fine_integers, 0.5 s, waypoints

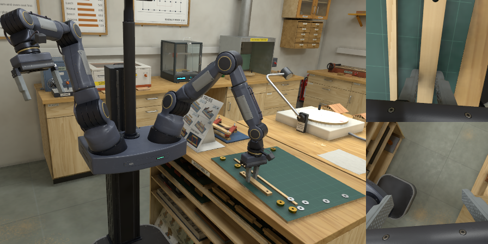R 256 -390 440, 35 20 -91, 50 -86 0, 110. L 430 384 23, 0 -1 -100, -9 -100 1, 26. Base. Camera 1236 -487 675, -80 50 -33, 51 86 4
25564,-38978,44029,-28693,-7765,-6093,11000,43016,38415,2335,31312,-1476,-29,2558,0,0,0

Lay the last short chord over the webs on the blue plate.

25582,-38969,44032,-28697,-7767,-6097,11000,43073,38430,3573,31314,-1477,-12,1337,-7,-3,1
